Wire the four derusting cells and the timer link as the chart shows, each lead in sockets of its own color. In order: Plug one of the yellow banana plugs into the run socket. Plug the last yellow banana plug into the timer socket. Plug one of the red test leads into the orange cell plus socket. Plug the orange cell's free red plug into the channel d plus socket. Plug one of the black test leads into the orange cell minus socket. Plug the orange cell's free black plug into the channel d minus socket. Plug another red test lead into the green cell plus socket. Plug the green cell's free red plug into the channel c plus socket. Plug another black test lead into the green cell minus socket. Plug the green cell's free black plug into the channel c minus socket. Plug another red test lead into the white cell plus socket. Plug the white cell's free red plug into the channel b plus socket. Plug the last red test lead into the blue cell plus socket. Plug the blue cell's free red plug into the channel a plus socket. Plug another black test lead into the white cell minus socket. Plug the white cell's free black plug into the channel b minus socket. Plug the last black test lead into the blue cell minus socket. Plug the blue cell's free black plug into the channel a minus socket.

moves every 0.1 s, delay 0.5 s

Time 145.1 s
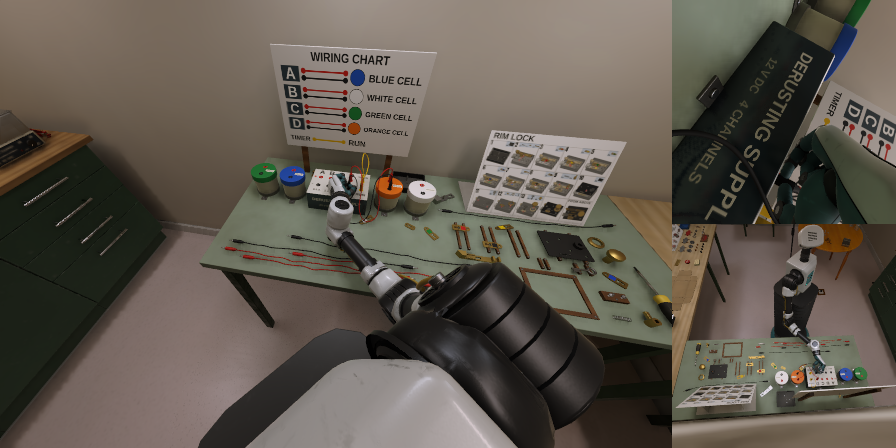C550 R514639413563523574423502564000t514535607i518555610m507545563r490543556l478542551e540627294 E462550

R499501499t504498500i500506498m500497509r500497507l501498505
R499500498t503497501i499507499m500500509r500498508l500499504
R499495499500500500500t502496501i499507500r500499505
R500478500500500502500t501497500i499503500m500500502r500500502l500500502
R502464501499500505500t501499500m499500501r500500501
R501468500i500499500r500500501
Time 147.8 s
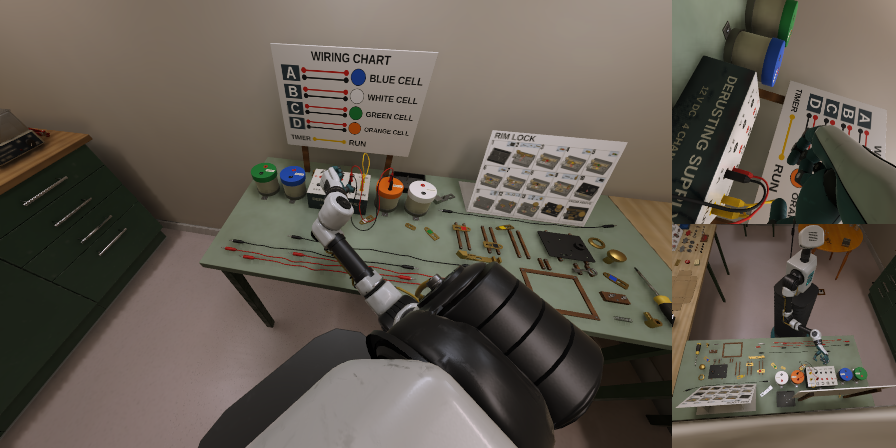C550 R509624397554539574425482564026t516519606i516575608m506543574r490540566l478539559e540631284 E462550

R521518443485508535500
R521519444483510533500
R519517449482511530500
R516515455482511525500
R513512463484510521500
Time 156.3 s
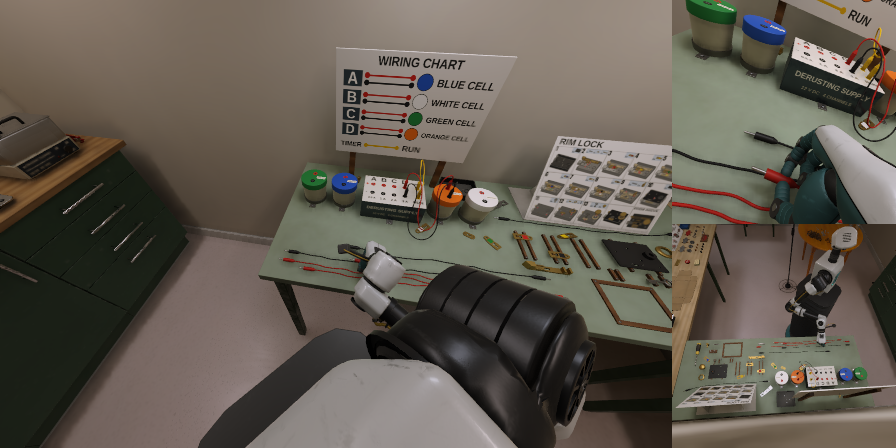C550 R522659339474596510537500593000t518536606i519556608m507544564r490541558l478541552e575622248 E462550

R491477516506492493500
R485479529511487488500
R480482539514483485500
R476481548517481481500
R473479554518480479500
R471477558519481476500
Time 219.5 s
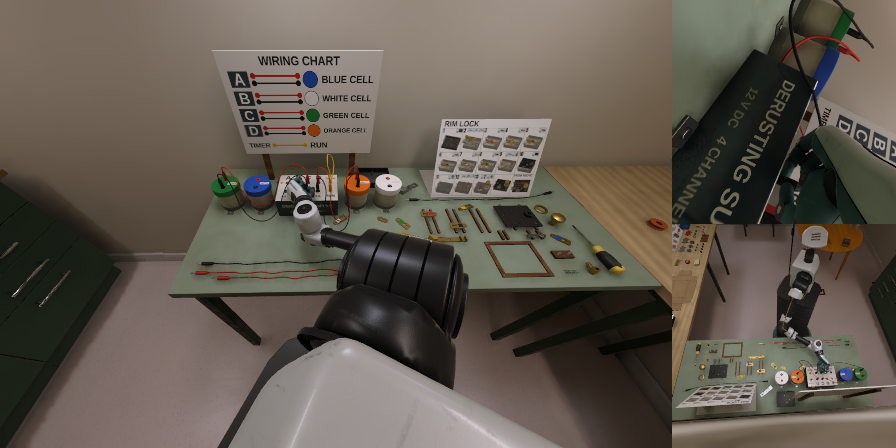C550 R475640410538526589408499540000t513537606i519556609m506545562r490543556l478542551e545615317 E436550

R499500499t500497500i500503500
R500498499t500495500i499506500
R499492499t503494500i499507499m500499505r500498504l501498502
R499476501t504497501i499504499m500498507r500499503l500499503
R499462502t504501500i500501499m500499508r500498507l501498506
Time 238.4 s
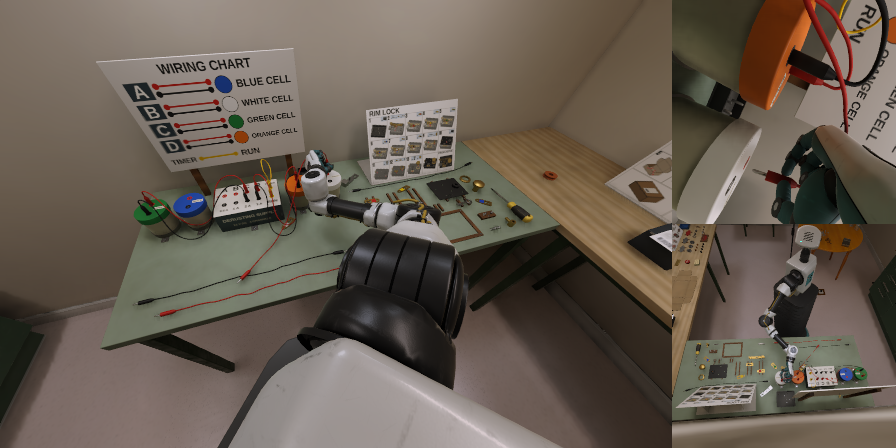C550 R494627428559530575422498563000t517537607i519559608m507546562r490543555l478543550e548600330 E436550

Rt503512493i502489493m500499501l500499501
Rt502510495i501491495
Rt502511494i501490494
R500496500t503514492i502487493l501500500
R500488501501500500500t503510494i502491495
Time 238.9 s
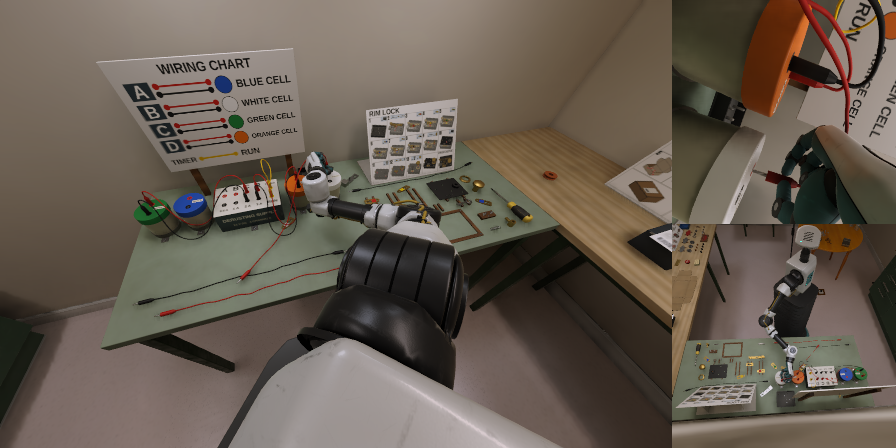C550 R493629428558533575422495563000t516537606i519559608m507546562r490543555l478543550e547601330 E436550

R500479500
R499472497499501500500i499491495
R500477490493503497500
R501487481483506492500
R503499472474506485500
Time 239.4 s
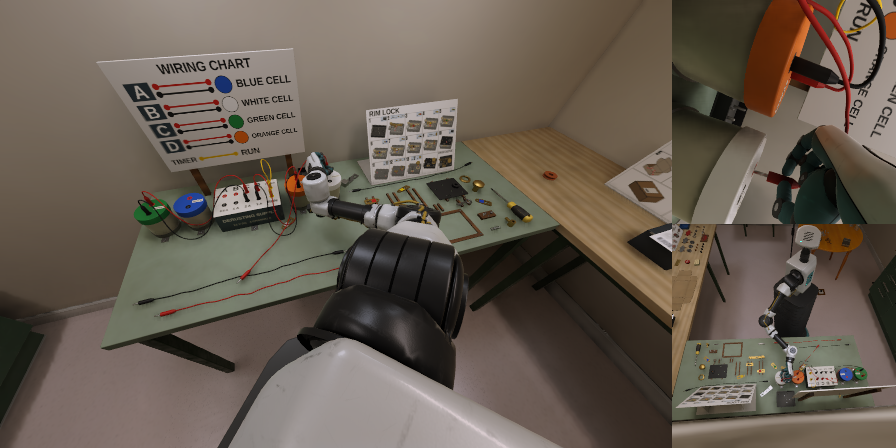C550 R494629428558533574422495563000t516537607i519559608m507545563r490543555l478542551e547601330 E436550

R503504465468503480500t502512493i502489494
R502508461464497479500t502514491i503487492
R501511460463492480500t502516490i503485491
R499514460462488482500t502518488i500484489
R497517461462485486500t502515491i498488493
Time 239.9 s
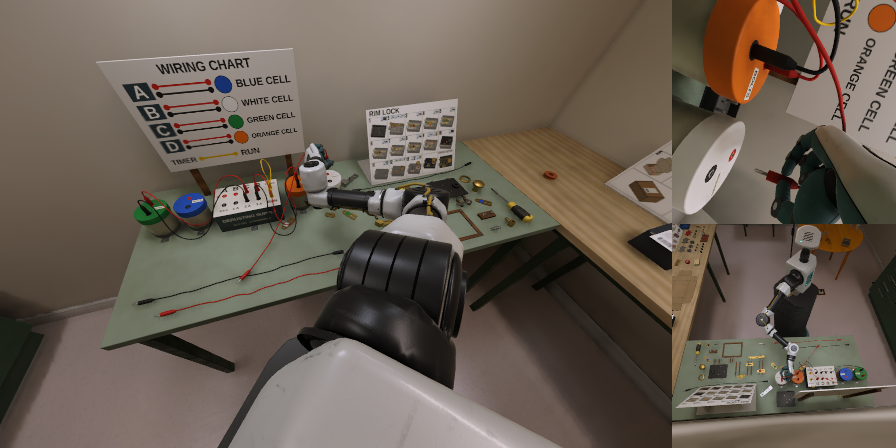C550 R494621425562537569424504565000t518537607i519559608m507545563r490543555l478542551e550591335 E436550

R493519462461483491500i502486491
R491520463461482495500t501500503i499498502m500499512r500497511l501497509
R489522463461481500500t502501499i500497499m500499511r500497510l501497508
R489521468466484504500t504510494i502490494m500500506r500499506l501499505
R493512481480491504500t505518487i504483487m500500497r500501498l500501498
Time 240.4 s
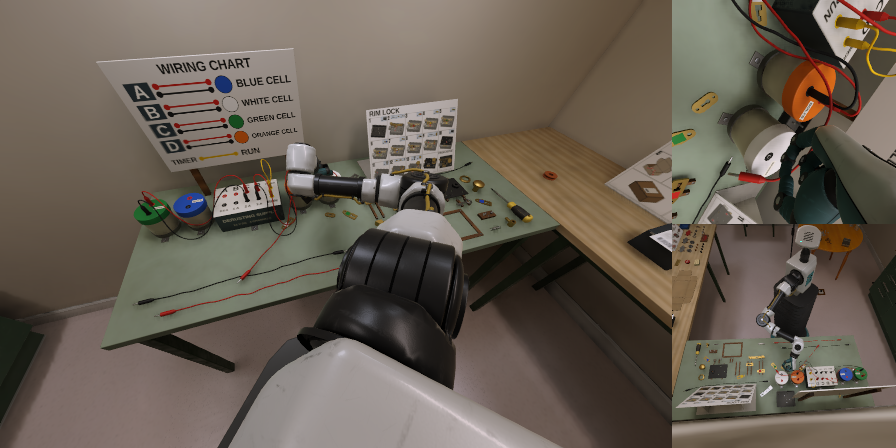C550 R496626407573548550432560542000t516543603i520553605m507545563r490543555l478542551e548585339 E436550

Rt504516489i504484489m500500497r500500497l501501497
Rt503511493i503489493m500500497r500500497
Rt502506496i502493496m500500497r500500497l500501498
R498499497t501503497i501496497m500500498r500500498l500500498
R492501492499501503500t501495501i500504499m499500500r500500501l501500500
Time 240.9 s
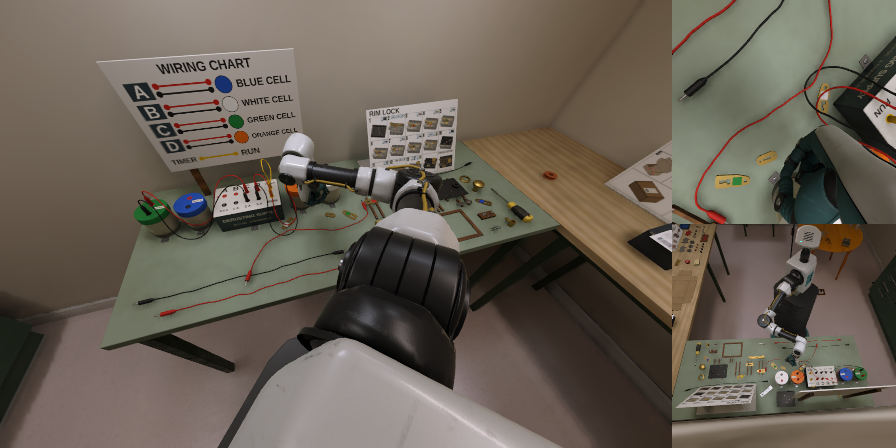C550 R492637389564569535434572479000t517543605i519553607m507544573r490540564l479539558e545585341 E436550

R484503486498503505500t499484502i497515501m499500505l500500503
R476505481498505508500t499476502i498523501m500500506r500501504l500500504
R470507475497507511500t499480502i497520501m500500506r500501504l500499502
R464509470496508513500t500488501i498511500l500500502
R459510465494509515500t500496499r500500502l500500502
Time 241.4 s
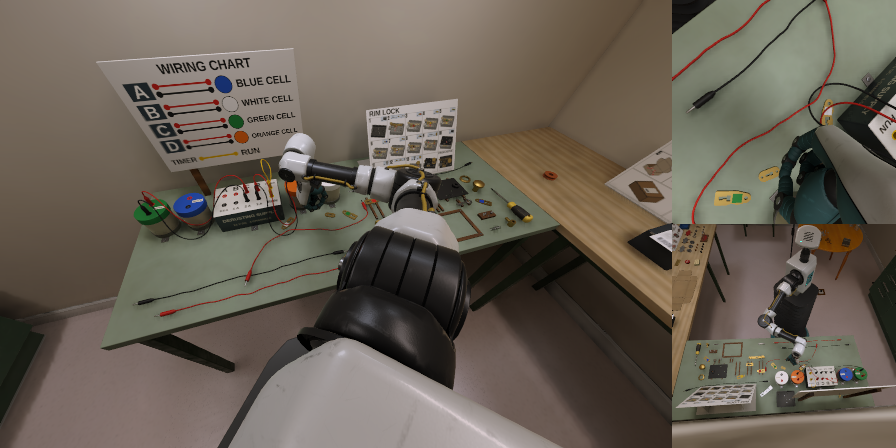C550 R491639387561572531433569472000t517543605i521552607m507544567r490541560l479540554e544585341 E436550

R453511461493511517500t500499499i499500500r500499501l500500502
R450511458491513519500i500499500r500499501
R448512455489515520500
R448512455487516520500t500501500i500499500
R451511456487516519500
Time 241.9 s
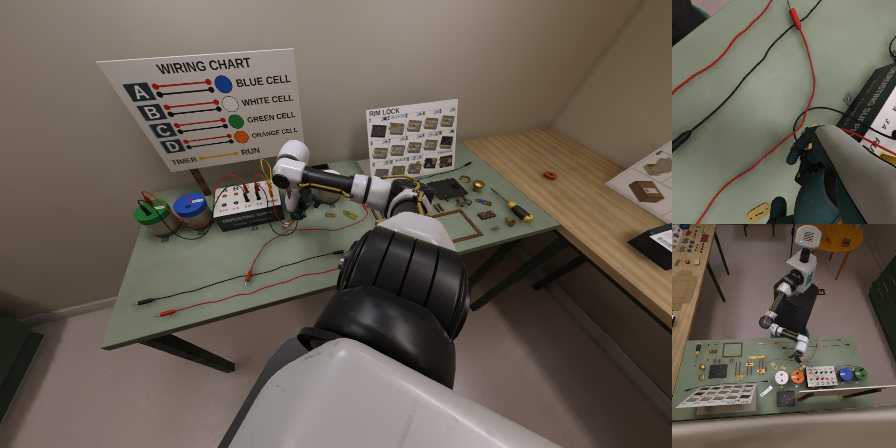C550 R479642378553582523422558476026t516519607i517576608m506543574r490541564l479540557e542592338 E436550

R455509460487515518500
R462507465487514515500
R467506470488513514500
R473505475490511511500
R480503481492508508500
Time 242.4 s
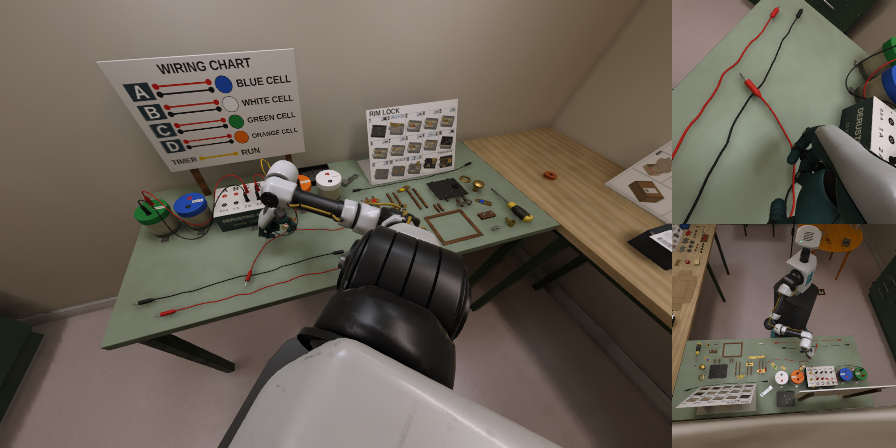C550 R455649357528596500405528488026t516518606i517575608m506544574r490540566l479540559e535607329 E436550

R488501488495505505500
R495500495498502502500
hold
hold
R500500498i500499500
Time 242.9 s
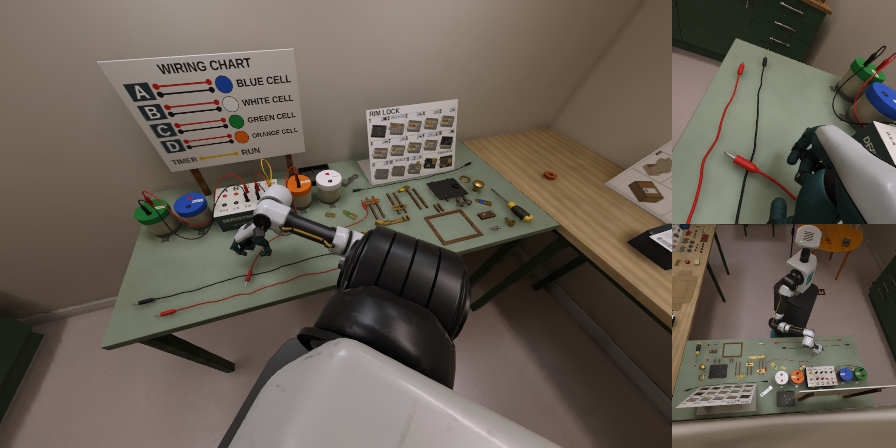C550 R436653341502597477400504507025t516519606i516575608m506544575r490540566l479540559e530619318 E436550

R500506493500501500500t501510500i500495500
R500513487500502500500
R499518482500503500500i500495500
R499519483500503500500i501495500
R500518488t500498500i501495500
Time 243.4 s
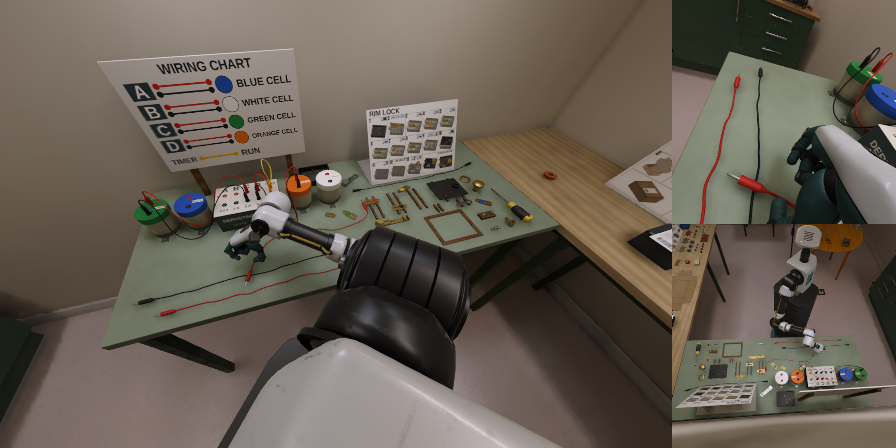C550 R433654338497596472401500511025t516519606i516575608m506544575r490540566l479540559e529621315 E436550

R500516495t500498500
R499510499t500499500i500499500
R499505500t500503498i500495498m500500499r500500499
R499501499t501502500i500499500m500500499r500500501
Rt501504499i501496499m500500499r500500499
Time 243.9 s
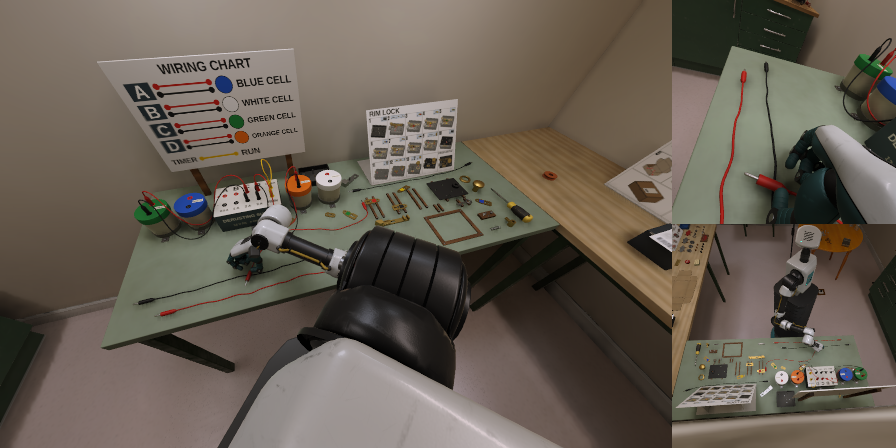C550 R433661332496596472401500515012t517529606i517568608m506544574r490540566l479540559e529625307 E436550

R500499499t500500501i500502501m500500501r500500501
Rt500499501m500500501
hold
Rt500503500i500495500
Ri500495500
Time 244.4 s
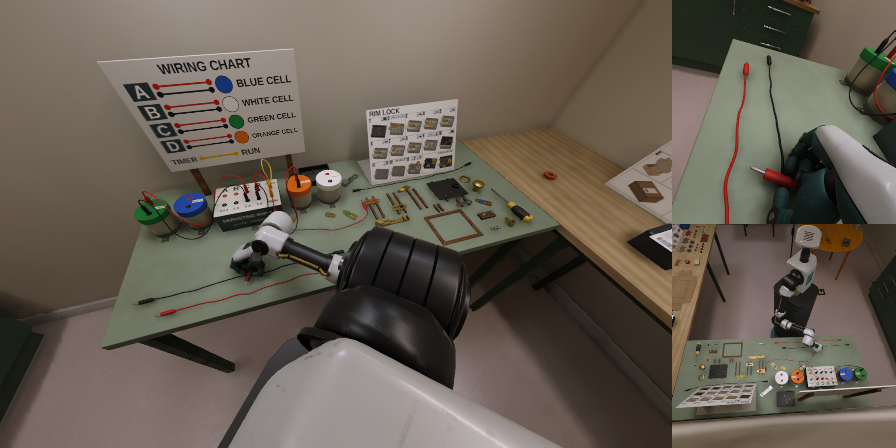C550 R433665332496596472401500515009t517529606i518564607m506543574r490540566l479540559e528627304 E436550

Rt500504500i500495500
Ri501495500
Ri501495500
Rt500502500i501495500
Rt500499500i500499499
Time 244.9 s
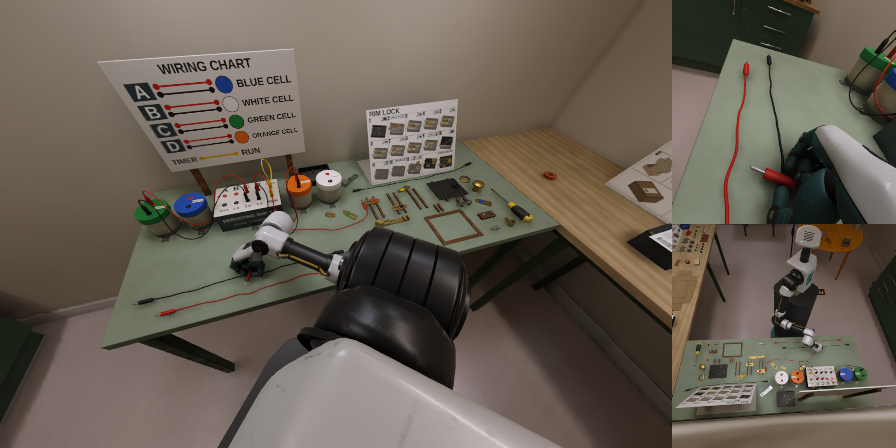C550 R433665332496596472401500515007t518531606i518563608m506543574r490540566l479540559e528627304 E436550

Rt500506497i501493496m500500498r500500498l500500499
Rt501513494i502487492m500500497r500500497l500500497
Rt502517491i503484490m500500497l501500497
R499498499m500500497r500500497
R499495499m500500497r500500497l501501498
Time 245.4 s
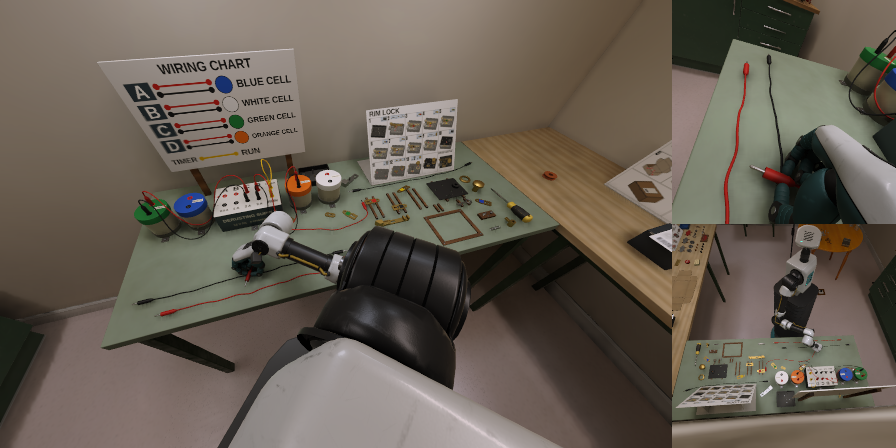C550 R433665332496596472401500515002t518534606i519557609m506543574r490540566l479540559e528627304 E436550

R500491499m500500497l500500498
R500488499m500500497r500500497l500500498
R500487499t502515492i503485490m500500497r500500497l500500498
R499486499
R499485499m500500497r500501497l500501498
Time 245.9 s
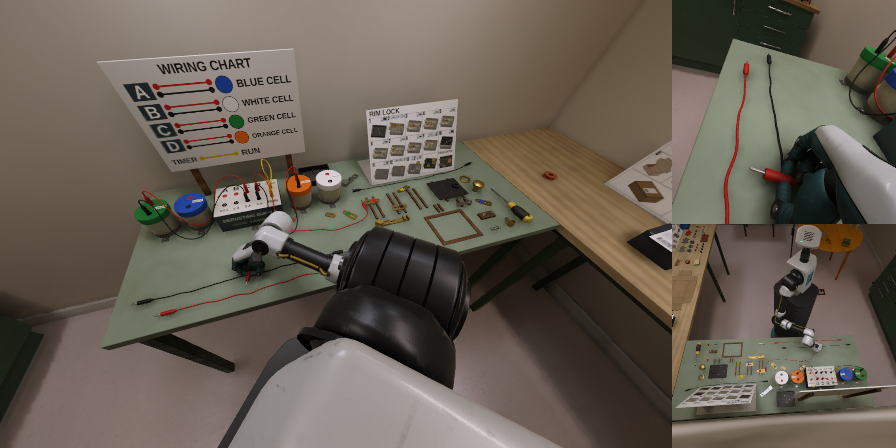C550 R433665332496596472401500515000t517536605i519555607m506543570r490540563l479540556e528627304 E436550

R500489499
hold
Rm500501498r499501499l500501499
hold
R499499499
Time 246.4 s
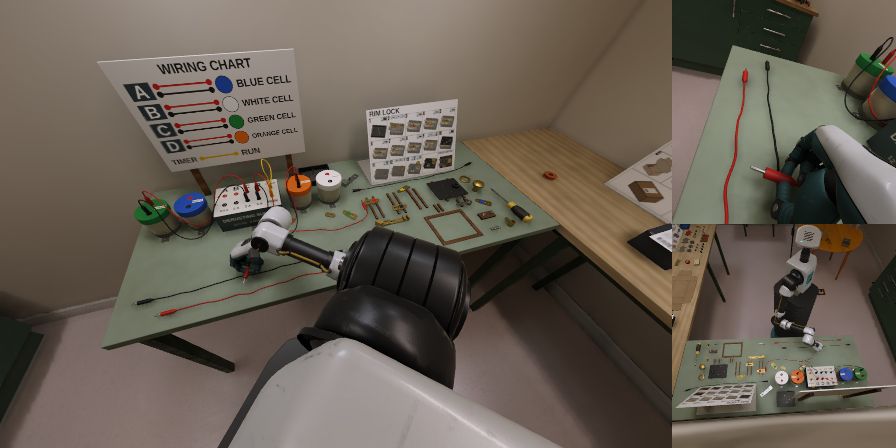C550 R433660332496596472401500515000t517536605i519555607m506543566r490540559l479540553e529626306 E436550

R499495500501499500500r500501499
R500488501502498499500
R501478502504496499500
R502471503505494499500
R503465503506492499500
R504459504507492498500
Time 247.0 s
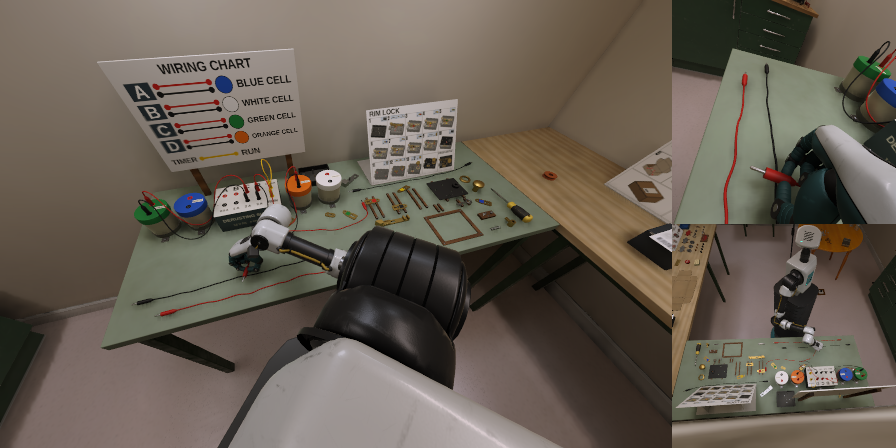C550 R433658332496596472401500515000t517536605i519555607m506544563r490542557l478542551e529625307 E436550

R504454505509491498500
R504450505511491498500
R504451504512491499500
R505454504511492499500
R504460503510494499500
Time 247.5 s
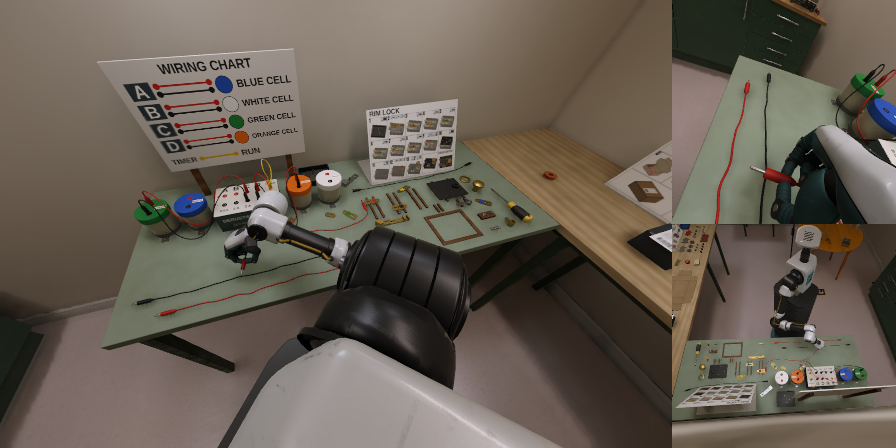C550 R434647334499598479400501506000t517536605i519555607m506544563r490542556l478542551e530622313 E436550

R503465503509495500500
R502475501507497500500
R501487500
hold
hold
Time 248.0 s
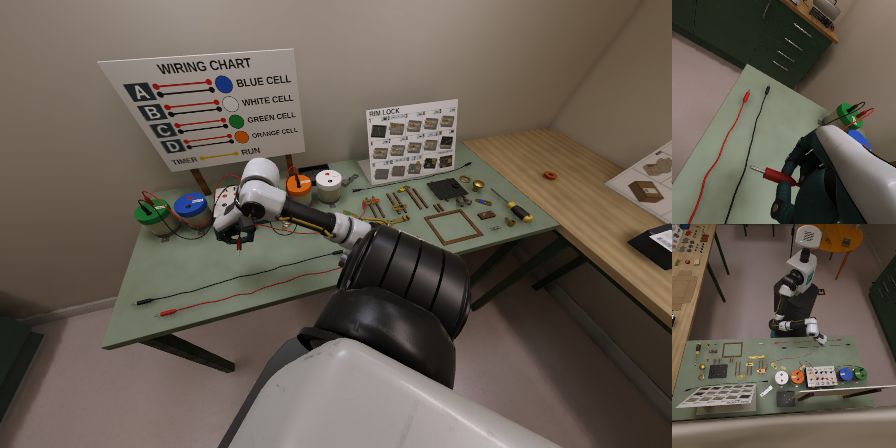C550 R437625337503600497400503493000t517536605i519555607m506544563r490542556l478542551e529613325 E436550

R499499499
hold
B500500496
B500500484
B501500465
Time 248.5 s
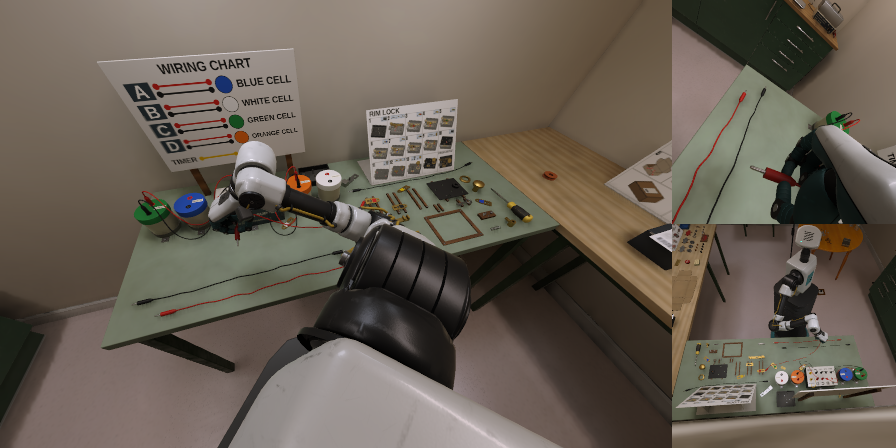C550 R438617338503600505401504490000t517536605i519555607m506544563r490542556l478542551e527608330 E436550

B502500449
B502501440
B501501439
B501500446
B501500459
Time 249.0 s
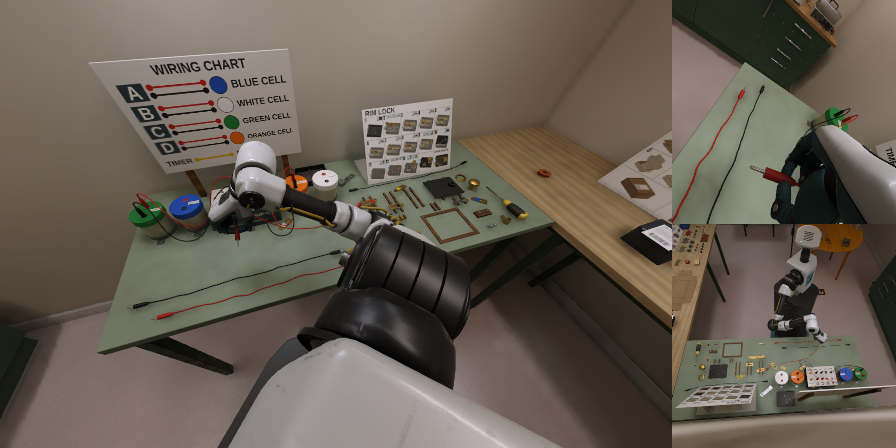C550 R438617338503600505401504490000t517536605i519555607m506544563r490542556l478542551e527608331 E436550

B501500477
hold
hold
hold
hold
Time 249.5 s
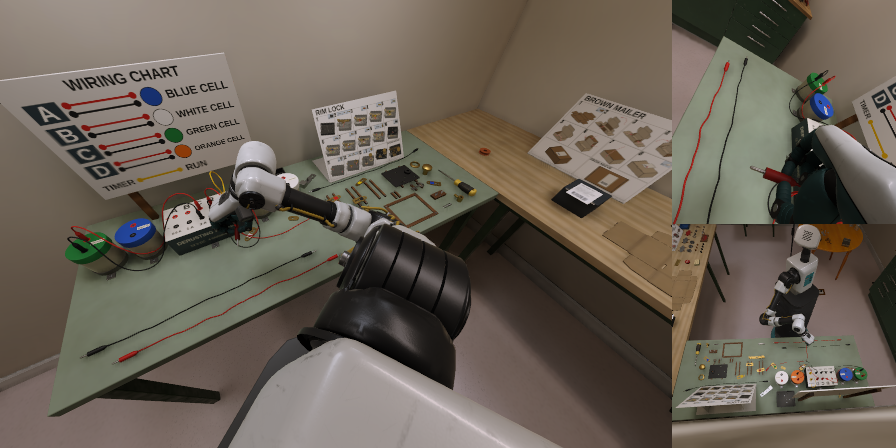C550 R438617338503600505401503490000t517536605i519555607m506544563r490542556l478542551e526608331 E436550

hold
E503500
E521500
E551500
E583500
